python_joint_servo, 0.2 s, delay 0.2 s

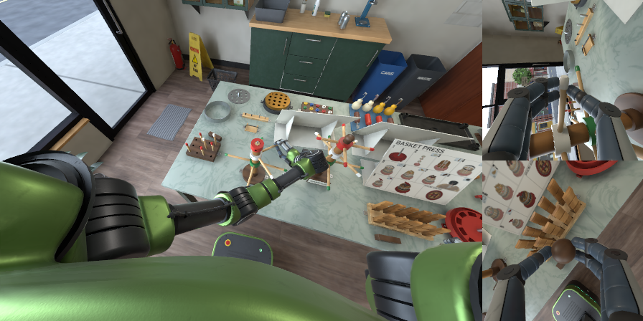R joints 88 25 80 68 -107 70, 269 -757 214, 51 -19 -84, -75 -57 -33, 28, tips 0 -23 145, 12 22 146, -12 22 146. L joints -49 32 65 -36 -99 83, 604 -77 229, 72 65 -26, -24 -11 -96, 8, tips 0 14 145, 12 -12 146, -12 -10 146. Torso joints 729. Base. Camera 98 9 898, 49 10 -86, 20 -98 0
right.servo_j([1.534, 0.431, 1.405, 1.179, -1.867, 1.229])
right.gripper.move(0.028)
right.move_thumb(0.000, -0.023, 0.145)
right.move_index(0.012, 0.022, 0.146)
right.move_middle(-0.012, 0.022, 0.146)
left.servo_j([-0.850, 0.555, 1.135, -0.621, -1.721, 1.453])
left.gripper.move(0.008)
left.move_thumb(0.000, 0.014, 0.145)
left.move_index(0.012, -0.012, 0.146)
left.move_middle(-0.012, -0.010, 0.146)
torso.move(0.729)
base.move(0.000, 0.000, 0.000)

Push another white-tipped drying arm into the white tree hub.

right.gripper.move(0.013)
right.move_thumb(0.000, -0.004, 0.138)
right.move_index(0.012, 0.006, 0.141)
right.move_middle(-0.012, 0.006, 0.141)
left.servo_j([-0.857, 0.555, 1.134, -0.621, -1.724, 1.459])
left.gripper.move(0.013)
left.move_thumb(0.000, 0.017, 0.145)
left.move_index(0.012, -0.015, 0.147)
left.move_middle(-0.012, -0.014, 0.146)
